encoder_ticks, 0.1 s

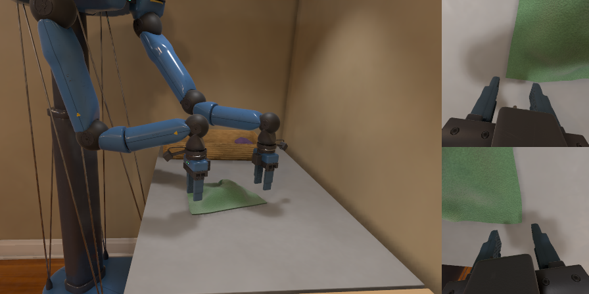R joints -23 8 97 0 -105 -25, 454 -60 875, 0 0 -100, 74 -67 0, 50. L joints -8 35 56 0 -91 -124, 630 134 876, 0 0 -100, -74 67 0, 50. Torso joints 742. Base. Camera 859 -877 1306, -35 89 -28, 92 38 6
1790,2139,3152,2049,856,1761,50,1953,2445,2689,2050,1009,641,50,742,0,0,2048

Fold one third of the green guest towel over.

1790,2138,3111,2049,897,1762,50,1952,2451,2636,2050,1055,642,50,742,0,0,2048
